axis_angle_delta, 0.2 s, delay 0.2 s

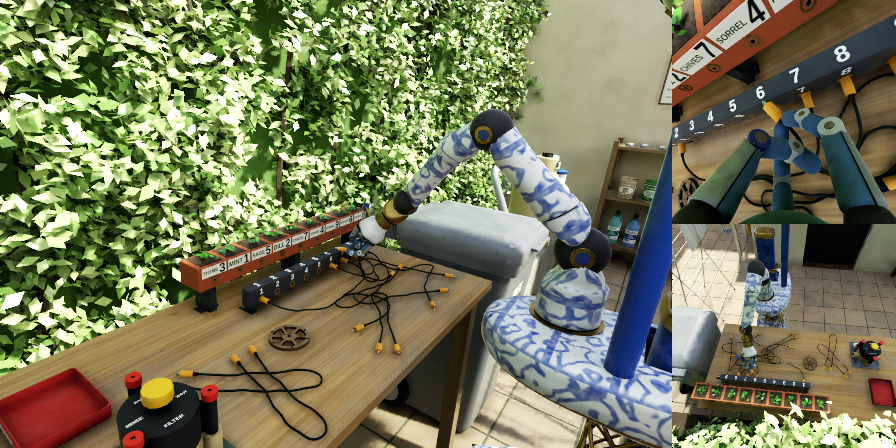R 685 9 95, 67 13 -73, -58 -53 -62, 14, tips 0 29 102, 8 1 144, -8 1 144. Base. Camera -19 1038 602, 56 -76 -32, -79 -61 4

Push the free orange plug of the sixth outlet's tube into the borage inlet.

position: 0.8 -6.2 0.9; rotation: 0.15 0.10 -0.98 17.8; gripper: 1.1; thumb: 0.0 0.0 0.0; index: -1.4 -0.1 -0.7; middle: 1.4 -0.1 -0.8
base: 0.0 0.0 0.0
